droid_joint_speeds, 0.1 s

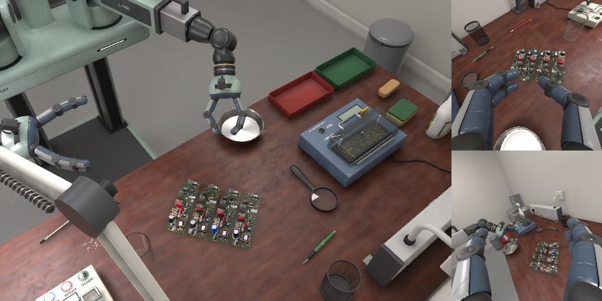R joints 21 96 101 85 -84 24, 644 -135 406, 45 89 -7, 84 -45 -29, 126, tips 0 -75 146, 12 74 147, -12 74 147. L joints 20 87 71 46 -61 10, 668 226 189, 64 -44 -63, -67 -73 -17, 31, tips 0 27 145, 12 -20 146, -12 -20 146. Torso joints 606. Camera 1271 -250 1071, -49 38 -79, 61 79 1

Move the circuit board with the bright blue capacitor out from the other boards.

[0.00, 0.00, 0.000, 0.00, 0.00, 0.00, 0.00, 0.000, 0.000, 0.000, 0.000, 0.000, 0.000, 0.000, 0.000, 0.000, -0.50, -0.04, 0.132, -0.68, 0.25, 0.62, 0.87, 0.000, -0.063, -0.034, 0.000, 0.076, -0.025, 0.000, 0.076, -0.025, 0.000]
